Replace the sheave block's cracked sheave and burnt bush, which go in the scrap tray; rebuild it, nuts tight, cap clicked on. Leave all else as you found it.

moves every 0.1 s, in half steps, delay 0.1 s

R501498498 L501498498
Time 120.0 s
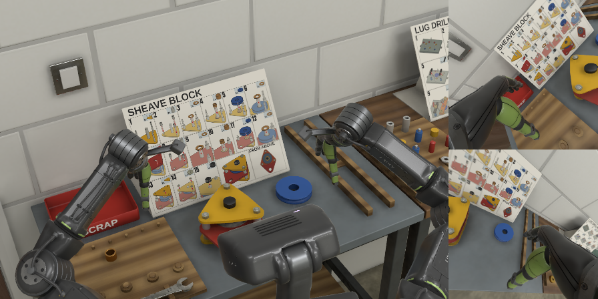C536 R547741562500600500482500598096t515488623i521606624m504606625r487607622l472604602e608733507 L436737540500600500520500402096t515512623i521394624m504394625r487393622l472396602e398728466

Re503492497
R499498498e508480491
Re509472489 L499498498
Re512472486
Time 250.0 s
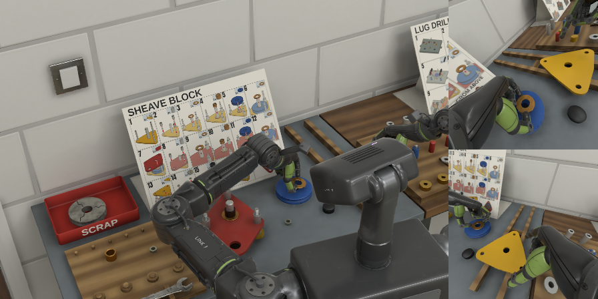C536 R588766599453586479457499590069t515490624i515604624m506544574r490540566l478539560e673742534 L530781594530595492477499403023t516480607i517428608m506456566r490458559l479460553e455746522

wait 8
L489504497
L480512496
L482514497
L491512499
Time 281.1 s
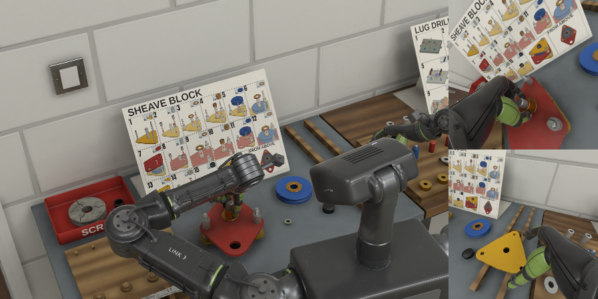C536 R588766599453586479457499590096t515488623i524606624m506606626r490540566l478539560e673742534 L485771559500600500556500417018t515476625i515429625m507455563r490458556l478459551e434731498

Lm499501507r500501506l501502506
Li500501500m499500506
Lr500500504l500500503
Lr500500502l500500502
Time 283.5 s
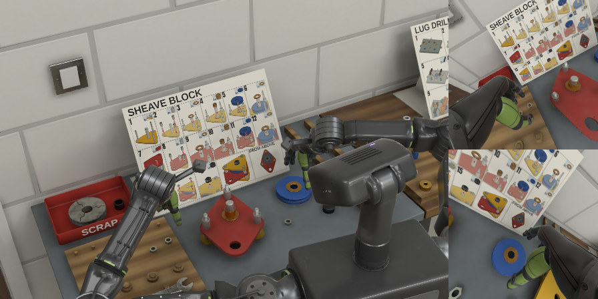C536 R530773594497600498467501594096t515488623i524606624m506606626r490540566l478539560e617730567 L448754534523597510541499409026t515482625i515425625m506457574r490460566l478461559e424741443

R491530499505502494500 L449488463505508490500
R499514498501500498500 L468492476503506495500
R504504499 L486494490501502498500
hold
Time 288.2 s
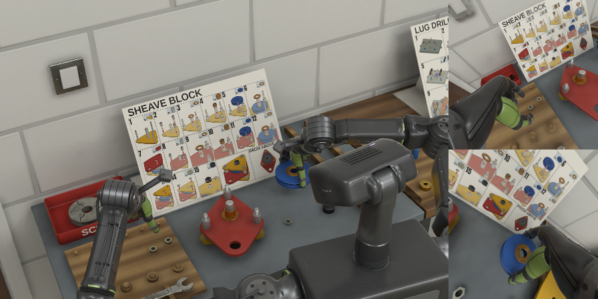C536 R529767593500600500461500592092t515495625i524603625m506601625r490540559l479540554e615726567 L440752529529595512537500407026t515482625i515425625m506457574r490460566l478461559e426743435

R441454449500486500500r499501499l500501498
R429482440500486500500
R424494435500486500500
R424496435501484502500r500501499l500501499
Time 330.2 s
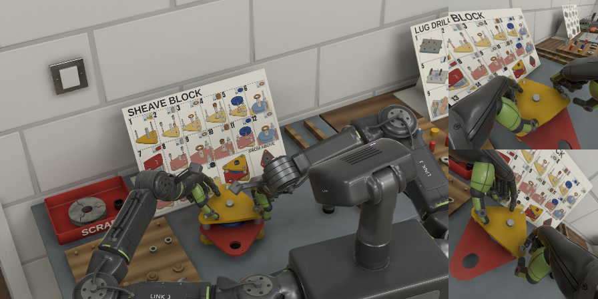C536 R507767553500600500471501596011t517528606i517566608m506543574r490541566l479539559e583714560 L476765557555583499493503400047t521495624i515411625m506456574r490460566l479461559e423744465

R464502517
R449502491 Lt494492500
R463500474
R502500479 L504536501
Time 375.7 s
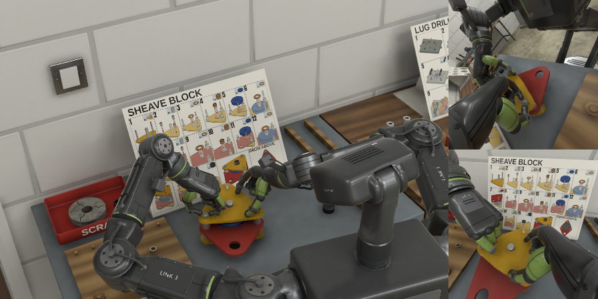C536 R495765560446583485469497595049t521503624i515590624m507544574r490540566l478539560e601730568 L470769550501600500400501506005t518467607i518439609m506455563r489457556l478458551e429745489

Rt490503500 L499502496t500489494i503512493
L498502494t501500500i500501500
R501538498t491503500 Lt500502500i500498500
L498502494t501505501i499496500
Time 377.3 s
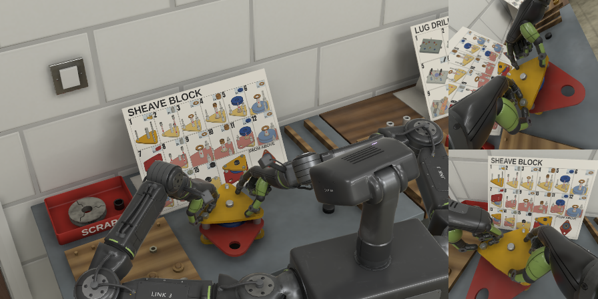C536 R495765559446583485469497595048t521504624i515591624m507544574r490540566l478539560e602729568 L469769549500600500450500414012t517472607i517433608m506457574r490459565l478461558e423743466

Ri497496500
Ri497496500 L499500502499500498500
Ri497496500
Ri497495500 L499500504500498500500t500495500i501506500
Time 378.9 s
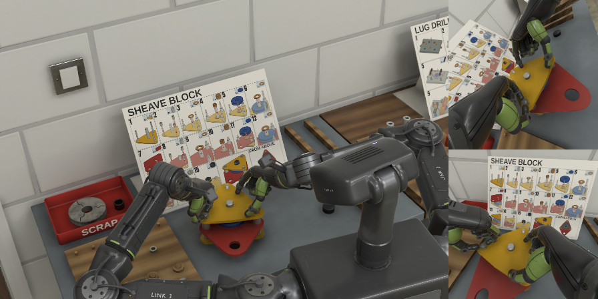C536 R495765560446583485469497595048t521503624i515590624m507544574r490540566l478539560e602729568 L468768549500600501450501413005t520468606i518439609m507457568r490459560l479460554e423743466

R501538498494500494500t492504501 L504504501498536501500
Rt492505501 L506504500498536501500i505521485m500499497r500499498l500499498
Rt492506501 L506504500498536501500
R501538498t492506500 L506502498498534501500
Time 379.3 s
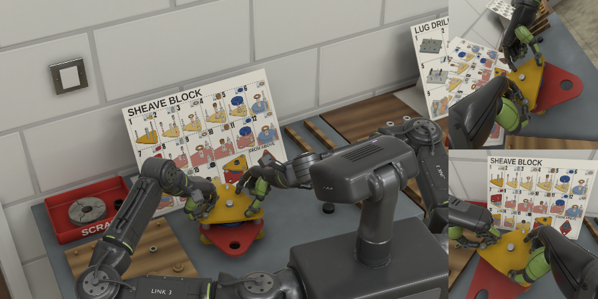C536 R495765560446583485469497595049t521502624i515589624m507544574r490540566l478539560e602729568 L468768550500600501430501428003t518467606i518440608m507456565r490458557l479460552e423743469

L507502496500522500500m500499499r499499499l500499499
R501536498 L506502494
Rt492507500 L506502494498504501500
Rt492508500i496496501
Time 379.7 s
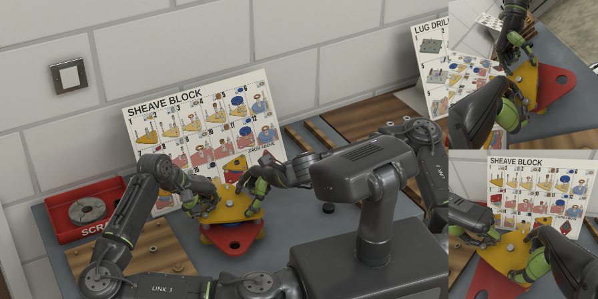C536 R495765560446583485469497595049t520502624i515589624m507544574r490540566l478539560e602729568 L468769551500600501420501440003t518466606i518440608m507455563r490458556l478458551e424744472

R503536495
hold
Rt493508500 L502498499500500500500
hold
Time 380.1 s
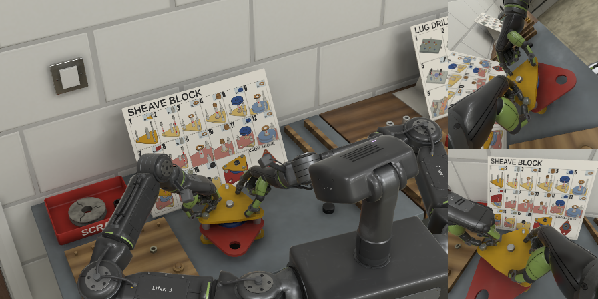C536 R495765560446583485469497595048t520503624i515589624m507544574r490540566l478539560e602729568 L468769551500600501420501441003t519466606i518440608m507455562r490458556l478458551e424744472

hold
Rt493508500
Lt500485492i504516489
Rt493508500 L506500494t500494497i502507496
Rt493508500 L510502491498502501500t500501500i500499500
Ri497495500 L510504491t501503500i500497500
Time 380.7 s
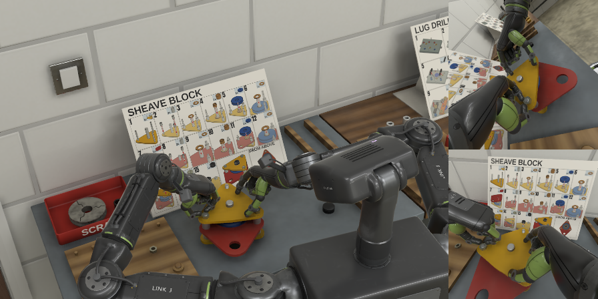C536 R495765560446583485469496595047t520504624i515589624m507544574r490540566l478539560e602729568 L468768551500600502420501440001t518465606i518442608m507455562r490458556l478458551e424744472

Rt493508500 Lt500506501i499495500
Rt493508500 L505502494498500501500t500509501i499493499m500501504r500500503l500501503
Rt493508500 Lt499509502i499493499m500502507r500501504
Ri497494500 Lt499503500i499496499m500501508r501503504l501502506
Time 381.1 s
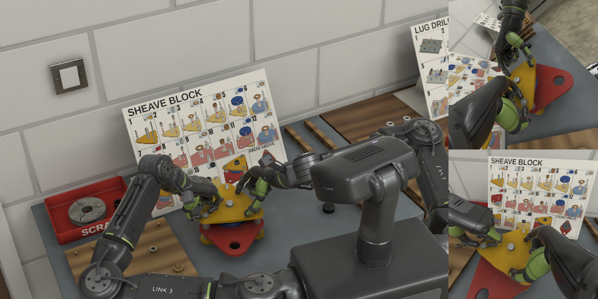C536 R495765559446583485469497595046t521506624i515591624m507544574r490540566l478539560e602729568 L469769549500600500419500441012t518472607i517435608m507456565r490458558l478459552e424744472

Li500499500m500500507r500501505l500501503
Li500501500m500500505r500501505l500500503
Rt493508500i497493500 Lr500500504l500500502
L501488504500498500500
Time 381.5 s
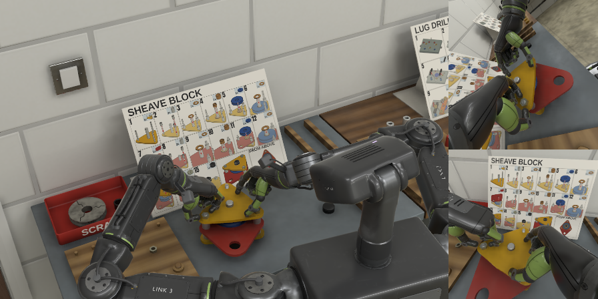C536 R495765559446583485469497595046t521506624i515591624m507544574r490540566l478539560e602729568 L469769549500600500419500441014t517474606i517432608m507457574r490460564l478460557e424744472

Ri497492500 L499474502500494500500r500500502
L489472499500484500500r500500501l501500501
L475476495500472500500
Ri497492500 L466484492498466501500
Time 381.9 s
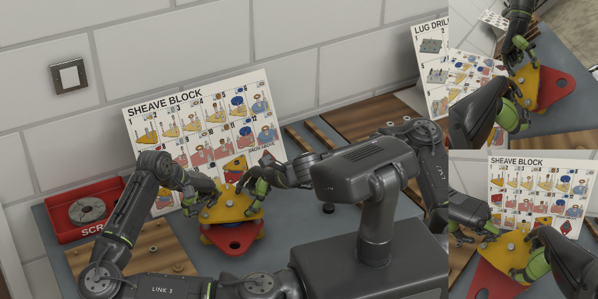C536 R495765560446583485469497595046t521506624i515591624m507544574r490540566l478539560e602729568 L467764549500600501425500434014t517473606i517433608m507457574r490460566l478460558e424743471

Ri497491500 L461490489499464498500l500501501
L459496488500462500500
L459500488498462501500
Rt492509499 L459500490500462500500
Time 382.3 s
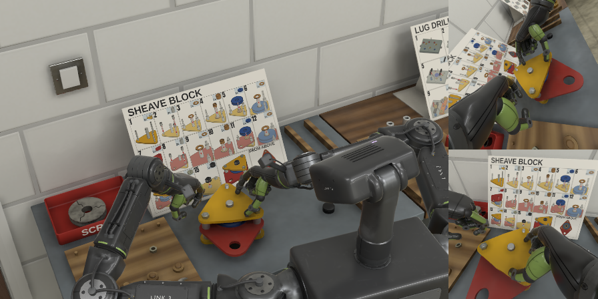C536 R495765560446583485469497595046t521506624i515591623m507544574r490540566l478539560e602729568 L459762546500600500445500416014t517473606i517433608m507457574r490460566l478461559e423742463

Ri497490501 L459500490500464500500
L459500488498464501500
Rt493507500 L459500490498462501500
Rt496505500 L459502490500462500500
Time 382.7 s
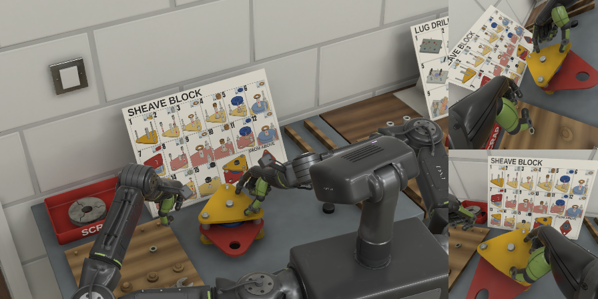C536 R495765560446583485469497595043t520509623i515590624m507544574r490540566l478539560e602729568 L449762542501600500474500403014t517473606i517433608m507457574r490460566l478461559e423741453

Ri497490500 L459502490500464500500
L461508489500464500500
Ri497490500 L464516490499462502500
L469526493499462502500
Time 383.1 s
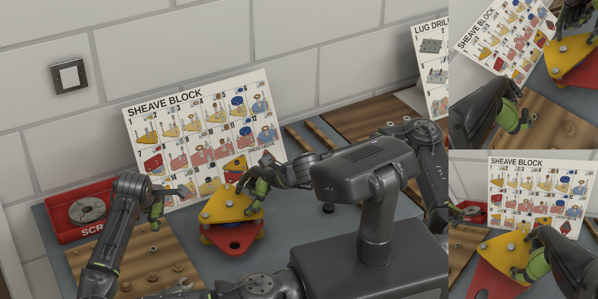C536 R495765560446583485469496595043t521509623i515590624m507544574r490540566l478539560e602729568 L441763539501600501498501400014t517473606i517433608m507457574r490460566l478461559e423741448

Ri497490500 L476532497500464500500
L482538497500464500500
L489542499498462501500
R501538498 L494542500498462501500
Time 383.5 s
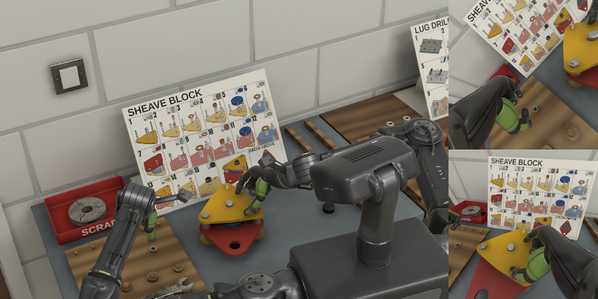C536 R495765560446583485469496595043t521509623i515590624m507544574r490540566l478539560e602729568 L436772538500600500529500404014t517473606i517433608m507457574r490460566l478461559e424741443

L499542502500464500500
Rt496504501 L499540502500466500500
L501536504500470500500
L501524504500480500500
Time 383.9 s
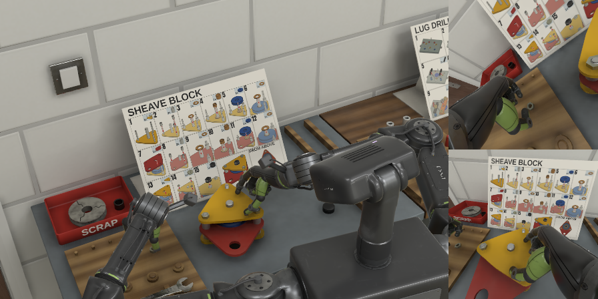C536 R495765560446583485469496595042t521509623i515590624m507544574r490540566l478539560e602729568 L435779538500600500550500413014t517473606i517433608m507457574r490460566l478461559e424742444

Ri497489500 L501514504498488501500
Rt496503500
L501502502
Rt495502500
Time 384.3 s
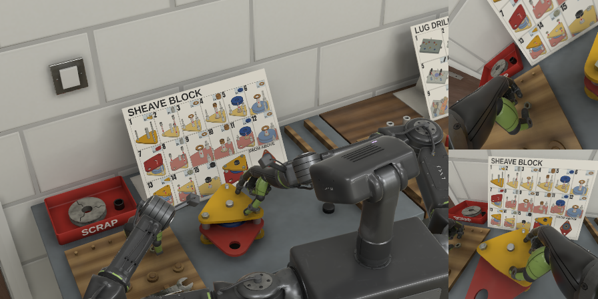C536 R495765560446583485469496595042t521509623i515589624m507544574r490540566l478539560e602729568 L436782538500600500557500418014t517473606i517433608m507457574r490460566l478461559e424743446

L501500502500500500500
Ri497490501
hold
Rt495502501
Rt495501500
hold
L501510502500502500500
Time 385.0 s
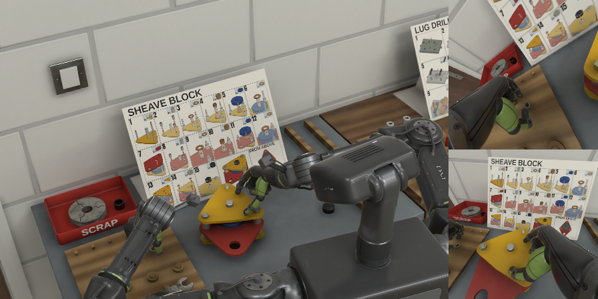C536 R495765560446583486469496595042t521509624i515589625m507544574r490540566l478539560e602729568 L436782538500600500557500418014t517473606i517433608m507457574r490460566l478461559e424743446

Rt495500500i497491500 L504520499
L504522499498502501500
L502518501
L501510504
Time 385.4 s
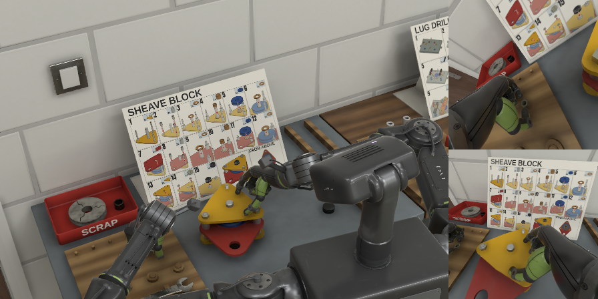C536 R495765560445583486469496595043t521508623i515588625m507544574r490540566l478539560e602729568 L436786537500600500555500417014t517473606i517433608m507457574r490460566l478461559e424743445

Ri497492499
hold
hold
Lt500495500i500505500
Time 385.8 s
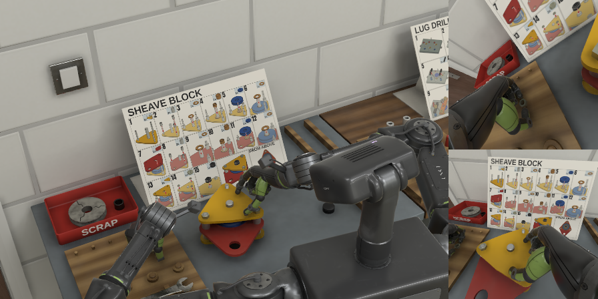C536 R495765560446583486469496595043t521508623i515589624m507544574r490540566l478539560e602729568 L436787537500600500555500417014t517473606i517433608m507457574r490460566l478461559e424743445

Ri496492500 L501500502
Rt495500501 Li500505500
Ri496492501 Li500505500
Lt500499500i500505500
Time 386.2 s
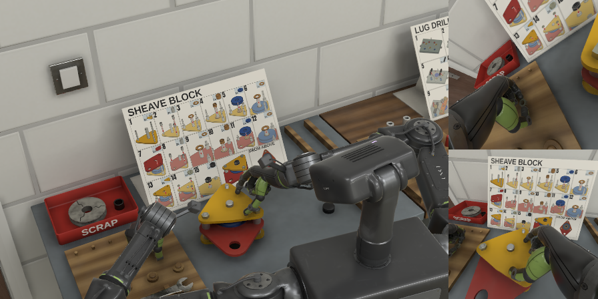C536 R495765560446583485469496595043t521508623i515589623m507544574r490540566l478539560e602729568 L436787537500600500555500417007t517469606i518437608m507457574r490460566l478461559e424743445

Rt495499500i496493501 Lt500498500i500501500
Lt500500499i500501499
Rt494498500 Lt501498498i501503498m500500498r500499498l501499498
Rt494497500 Lt501496497i501506496m500500497r500500497
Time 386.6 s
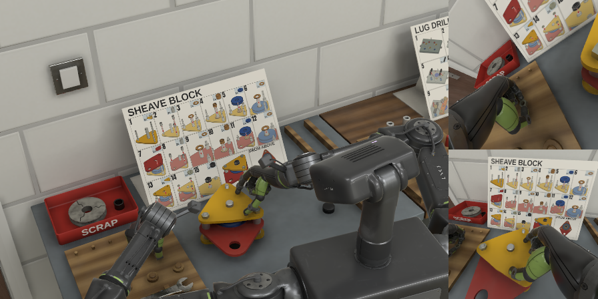C536 R495765560446583486469496595042t521508624i515589624m507544574r490540566l478539560e602729568 L436787537500600500555500417006t517469606i518439608m507457574r490460566l478461559e424743445

Li501505497m500500497l501500497
Lt500495498i501507497m500500497r500500497l500500498
Rt494496500i496494500 Lm500500497r500500497l500500498
L501498504m500500497r500500497l500500498
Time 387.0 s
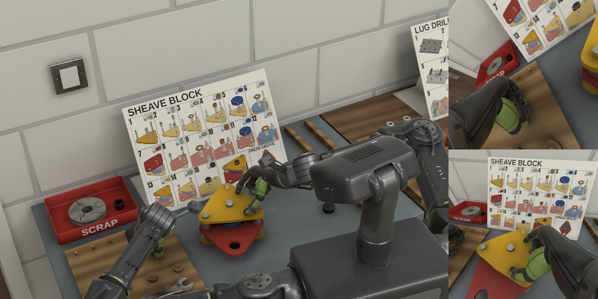C536 R495765560445583486469496595043t521508624i515588624m507544574r490540566l478539560e602729568 L436787537500600500555500417005t518468606i518440607m507457570r490460563l479461556e424743445

L501492504m500500497r500500497l501499498
Rt494496500 L501480502500502500500
L501460502500508500500m500500497r500499497l500499498
Rt494495500i496495500 L501438504500516500500
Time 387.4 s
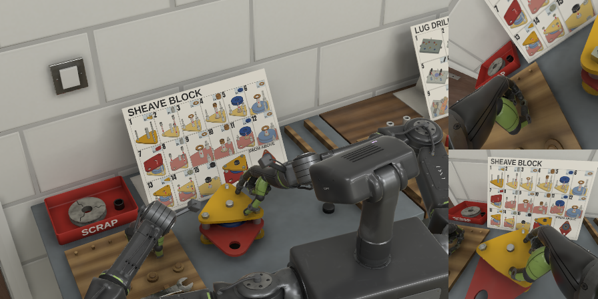C536 R495765560445583486469496595043t521508624i515588624m507544574r490540566l478539560e602729568 L436785537500600500555500416004t518468606i518440608m507456567r490460560l479460554e424743445

L505416509500522500500
Ri496496500 L517412520500526500500m500499498r499499498l500499498
Ri496496499e492512500 L539426538500528500500e494490554
L559450555500530500500
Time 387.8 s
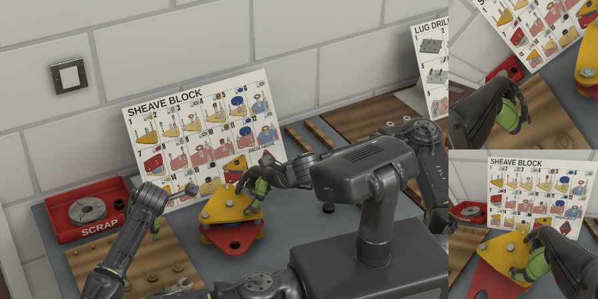C536 R495765560446583486469496595043t521508624i515588624m507544574r490540566l478539560e602729568 L439767540500600500539500408005t518468606i518440608m507456564r490459557l478459552e423741451

Rt494494500 L570476566500530500500m500499499r500498499
Ri496496500 L575496569498528501500
L578500570500528500500
L579500572500528500500
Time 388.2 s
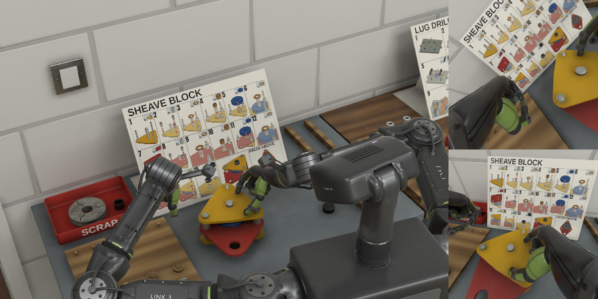C536 R495765560446583485469497595043t521507624i515588623m507544574r490540566l478539560e602729568 L454762553500600499519499402005t518468606i518440608m507455562r490457556l478458551e424741470

Rt493494500i495497501 L578500570500528500500
L578500570500528500500
Rt493493500 L575500569502528499500
R503538495t493494499i495498500 L569500561502526499500e530496570
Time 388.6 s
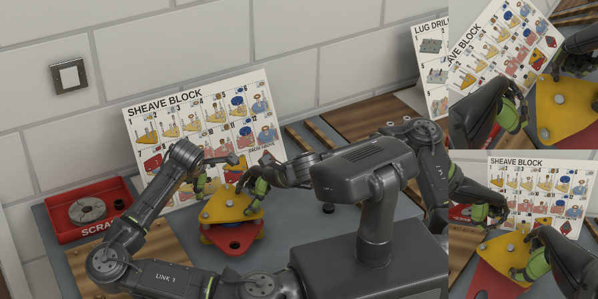C536 R495765560445583485469496595044t521507624i515588624m507544574r490540566l478539560e602729568 L470762568500600499498499400005t518468606i518440608m507455562r490457556l478458551e429741489

Rt493493499 L552500547502520499500e524494551
L535500533502512499500
Rt493494499 L521502521500506500500
Rt492494499i495499500 L512502511500504500500
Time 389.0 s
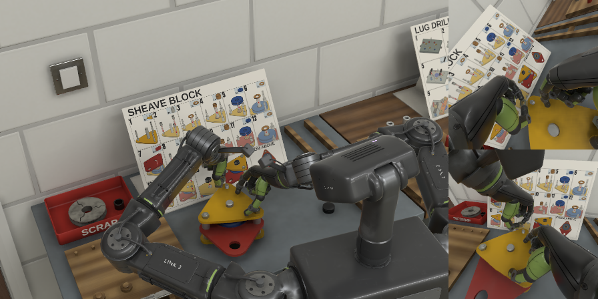C536 R495765560445583486469496595046t521505623i515588624m507544574r490540566l478539560e601729568 L480762577500600500485500401005t518468606i518440608m507455562r490457556l478458551e433740497

hold
Rt491495500i495500500
hold
hold
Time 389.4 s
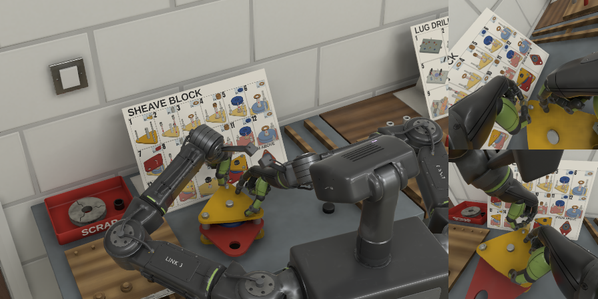C536 R495765560445583486469496595047t520504623i515588624m507544574r490540566l478539560e602729568 L482763578500600500483500401005t518468606i518440608m507455562r490457556l478458551e434740498

Rt492495500
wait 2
Rt493495499i496500500
Ri496501500
Rt493496499 L500500500
Rt492497500
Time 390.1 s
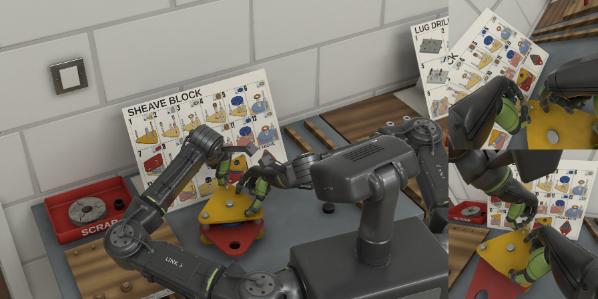C536 R495765560445583486469496595047t521504623i515589624m507544574r490540566l478539560e602729568 L482763578500600500483500401005t518468606i518440608m507455562r490457556l478458551e434740498

hold
Rt492498500i495501500
Rt493497500
Rt493498500
L500504500
L500508500
L499512498
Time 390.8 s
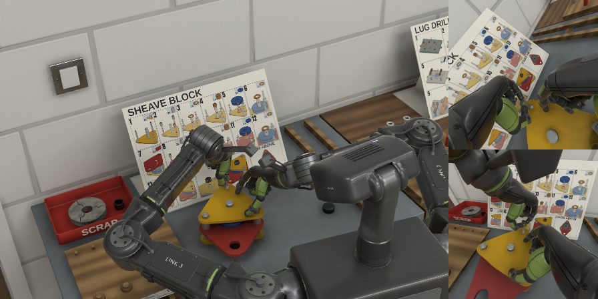C536 R495765560445583485469496595046t521505623i515589624m507544574r490540566l478539560e602729568 L482763577500600500483500401005t518468606i518440608m507455562r490457556l478458551e433741498

Rt494497500 L501512498
L501512498t499496498
L501512498
L500512500
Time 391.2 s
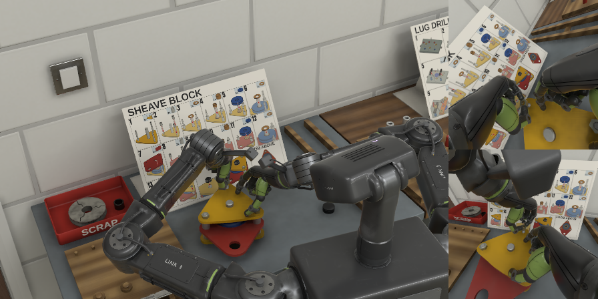C536 R495765560445583485469496595046t521505623i515589624m507544574r490540566l478539560e602729568 L482765577500600500483500401005t518468606i518440608m507455562r490457556l478458551e433742497

L499512502
L499510502
hold
hold
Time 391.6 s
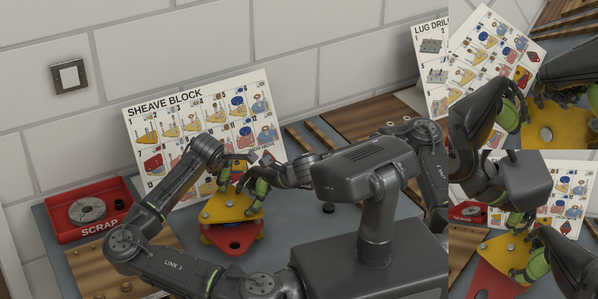C536 R495765560445583485469496595046t521505623i515589624m507544574r490540566l478539560e602729568 L482767576500600500483500401005t518468606i518440608m507455562r490457556l478458551e433743496

L499506502499516498500
L499506504499530498500
L499506504500536500500
L499504504500536500500
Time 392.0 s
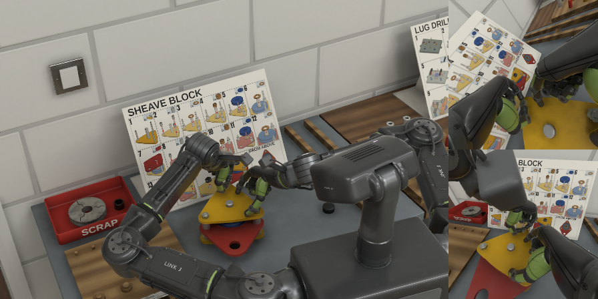C536 R495765560446583485469496595046t521505623i515590624m507544574r490540566l478539560e602729568 L482767576500600500470500405005t518468606i518440608m507455562r490457556l478458551e432744496

Rt494496499 L499504504500524500500
hold
Rt493496499
Rt492497500i496499499
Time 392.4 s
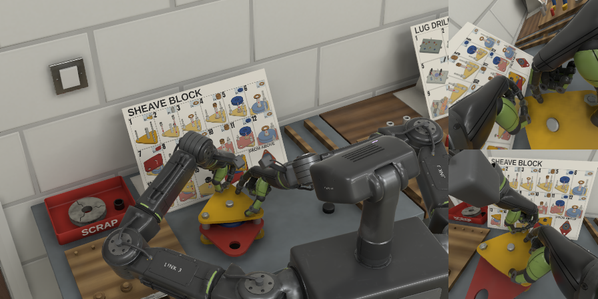C536 R495765560445583486469496595047t521505622i515590624m507544574r490540566l478539560e601729568 L482767577500600501457501410005t518468606i518440608m507455562r490457556l478458551e432745496

Lt499497498i501506497
Rt493498500 Lt500499499i501502499
Rt493499500 Lt500501500i500499500
Lt500504501i500497500
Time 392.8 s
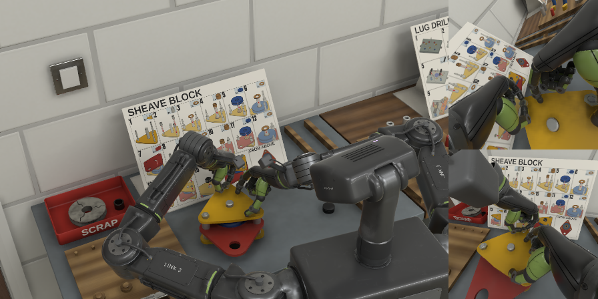C536 R495765560446583485469497595047t521505622i515590623m507544574r490540566l478539560e602729568 L482767577500600501457501410006t518468606i518439608m507455562r490457556l478458551e432745496

Rt492500500 Lt499504500i499496500
Ri495498501 L501502502
Li500498500m500501503r500502502l500501502
Rt493501500 Li500499500m500502507r500501504l500501503
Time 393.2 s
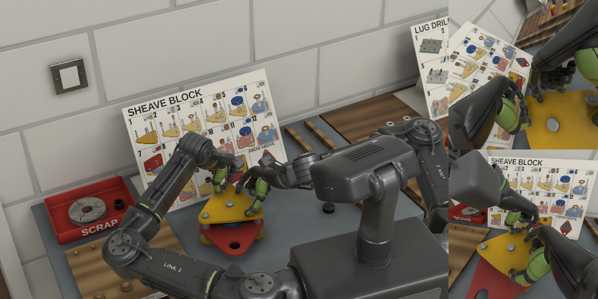C536 R495765560446583485469496595047t520505622i515590623m507544574r490540566l478539560e602729568 L482768577500600501457501410011t517472606i518436608m507455562r490457556l478458551e432745496

L501500502498498501500m500501508r500502507l501502506
Rt493502500 L500500500498484501500m500501507r500501506l500501504
L502498499500472500500m500500505r500500504l500500503
L513498496500478500500r500500502l500500502
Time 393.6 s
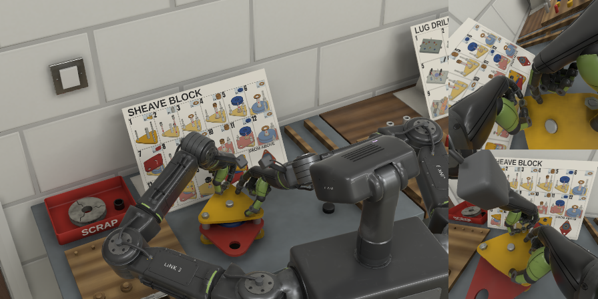C536 R495765560445583486469496595046t520505622i515590624m507544574r490540566l478539560e601729568 L482768576500600500467500406011t517472606i518435608m507457572r490459563l478460557e432744496

L524498497r500500502
Rt493502501i496497501 L510500514
L483500528r500500502l501500501e505494509
Rt494502500i496496500 L462500520m500500501e496496493
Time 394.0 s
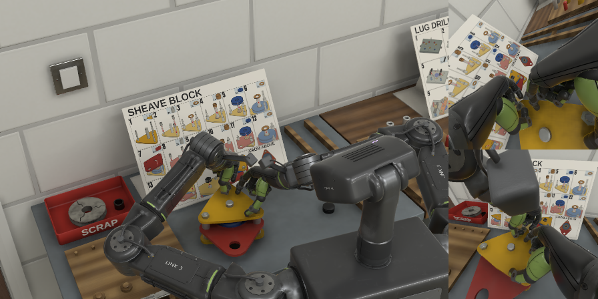C536 R495765559445583486469496595046t520506623i515590624m507544574r490540566l478539560e601729568 L484767577500600500470500404011t518472606i518435608m507457573r490459565l478460558e433744497

Rt494501500 L451502503e486498475
Rt494500500 L476504482t497497499l500501501
L516502470r500501500
Rt494500500i496496500 L545500482t500499500
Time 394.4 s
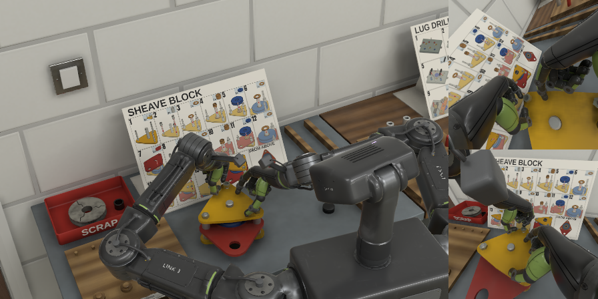C536 R495765560446583485469496595046t521505623i515590624m507544574r490540566l478539560e602729568 L479768575500600500470500404011t517472606i518435608m507457574r490459566l479461559e431743494

L551502503
L522502525i501505498
L481500535t500501500i500501499
Rt494500500i496496500 L456500522
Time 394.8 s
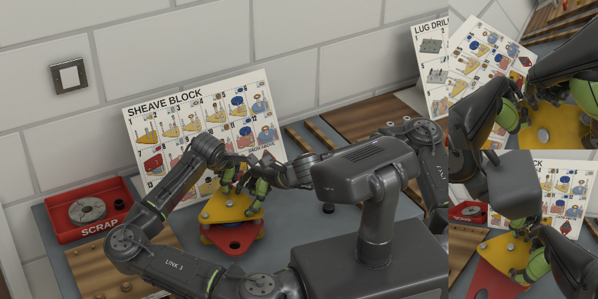C536 R495765560445583485469496595046t521505623i515590624m507544574r490540566l478539560e602729568 L485768577500600500470500404010t518471606i518435608m507457574r490460566l479461560e433743497

L448502501
Rt494499501 L476502482t496497499
L518502469
Ri496496501 L543500483
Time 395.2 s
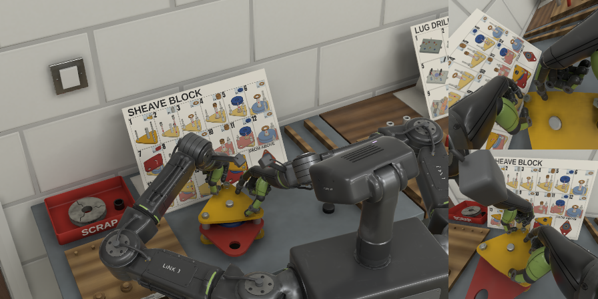C536 R495765560446583485469497595047t521505623i515589624m507544574r490540566l478539560e602729568 L480767575500600501471500404012t517471606i517432608m507457574r490460566l479461560e431744494

Rt494499500 L549502504
Rt494499500 L520502523i501504499
L483500534
Ri495496500 L456500522t500501500
